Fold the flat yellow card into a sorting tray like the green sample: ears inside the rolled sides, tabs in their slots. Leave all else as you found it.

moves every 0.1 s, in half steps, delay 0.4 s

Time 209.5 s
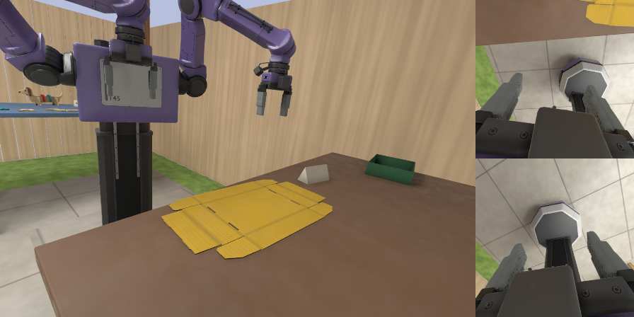C516 R431509412500600500416500446094e350447388 L532515451500600500416500446094e458430476

hold
R501500499
R506500494497502497500
R516502485494502491500
R528502472489504483500
R541500459485506476500
R554496446480508466500
R565490435478510457500
R577482427475510449500e483508494
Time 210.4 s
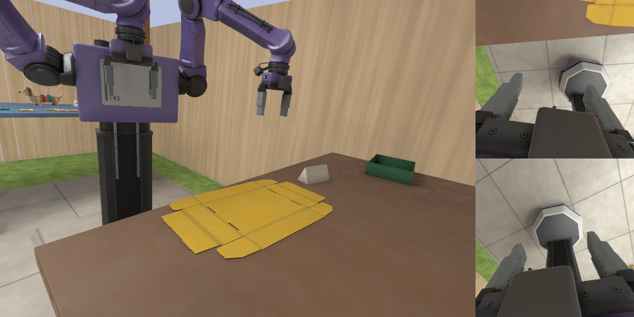C516 R433509410504600497415502447094e350448388 L532515451500600500416500446094e458430476

R587472423472508443500e482506496
R594458421472506435500e482506496
R598442425472502429500e479510493
R598428434475496424500e476514493
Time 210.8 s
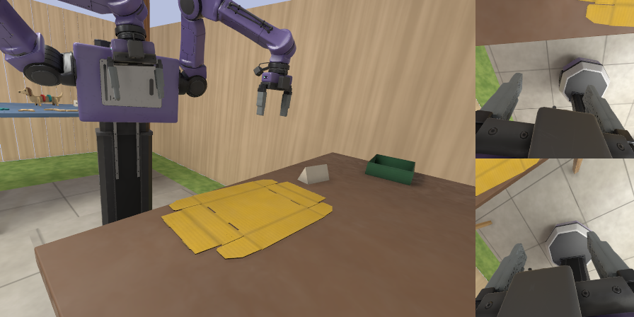C516 R443508400524596486414514450094e349449387 L532515451500600500416500446094e458430476

R594416449476488422500e475516491
R586406468481480421500e472516491
R575400493482470422500e472516491
R561400519483458426500e470518493
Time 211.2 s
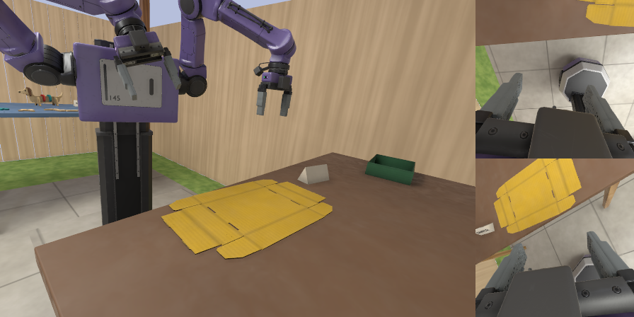C516 R459500388557577472423538448094e346450386 L532515451500600500416500446094e458430476

R544406547483446435500e470518493
R524418572482434445500e470518493
R501436595478426457500e472516494
R478464612472418472500e470516496
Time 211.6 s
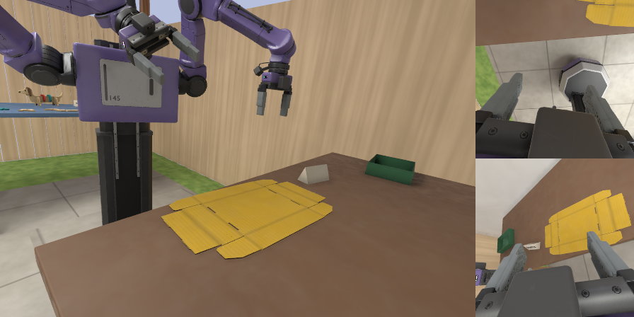C516 R472485385587543477453560435094e342453384 L532515451500600500416500446094e458430476

R456496620466414486500e472514497
R434532619460414503500e473512498
R415566604456416515500e475510500
R401596582453422530500e476510501
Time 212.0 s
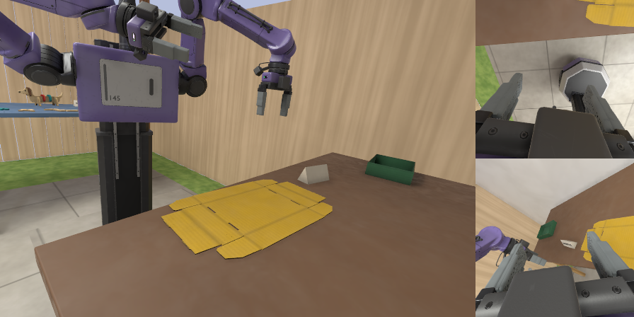C516 R474473399598516510498559419094e337455384 L532515451500600500416500446094e458430476

R388618552450430541500e479510501
R378632522446438551500e479510501
R373636491443448556500e479508501
R371634461440458559500e482506501
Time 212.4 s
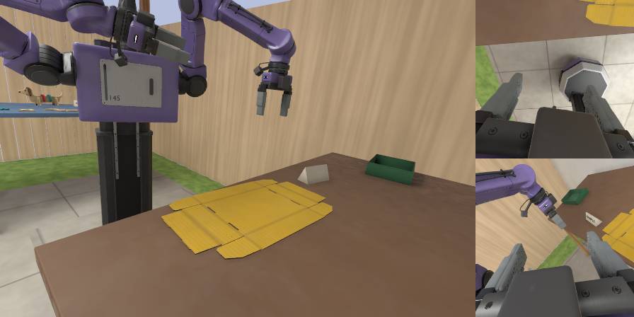C516 R462481416583527548536540416094e333457383 L532515451500600500416500446094e458430476

R374624436439468561500e484506501
R377610416438478559500e486504503
R384592403439484555500e487504504
R394572396442490552500e486504503
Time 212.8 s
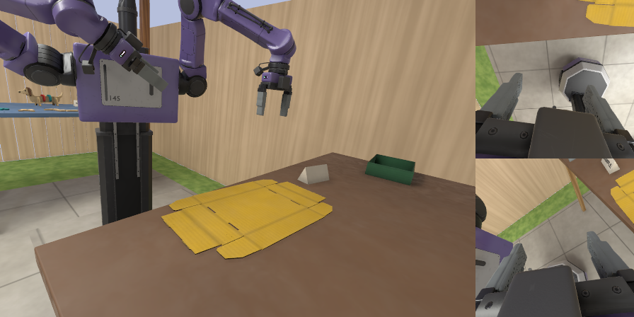C516 R442502417554563556553527420094e329459383 L532515451500600500416500446094e458430476

R407554398446494545500e492504503
R418538404450498541500e493502501
R431526413455500534500e493500501
R442516425463500528500e496500501
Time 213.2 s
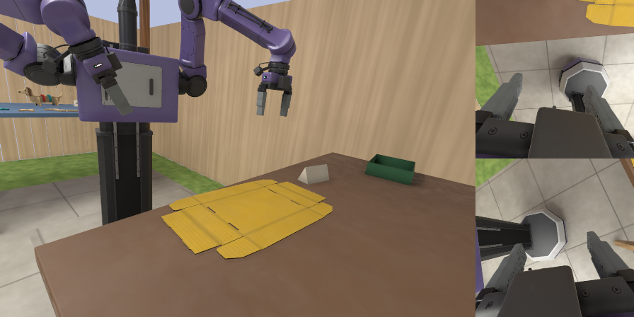C516 R423518402525590534555516418094e326460384 L532515451500600500416500446094e458430476

R456510442470502521500e496500501
R469506457479502515500e499500501
R482502476
R492500489
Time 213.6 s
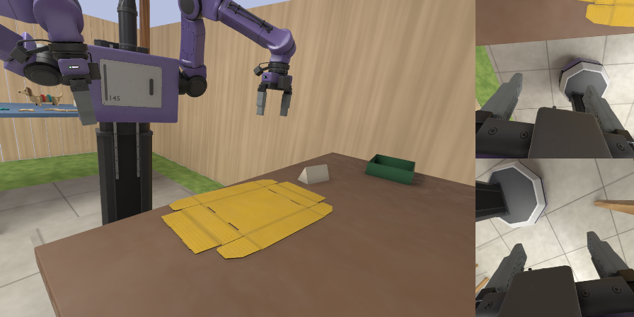C516 R412524387507599510554505416094e324461384 L532515451500600500416500446094e458430476

hold
hold
hold
B503500502
